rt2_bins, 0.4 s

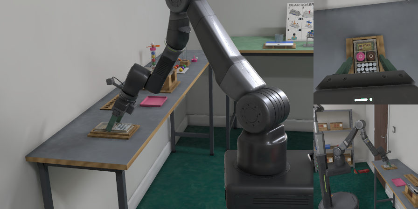R 590 -312 34, 50 -8 -86, -16 -99 0, 83. Base. Camera 192 1225 622, 14 -94 -31, -99 -13 -5

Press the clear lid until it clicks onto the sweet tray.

0 128 128 138 128 128 128 63 128 128 128
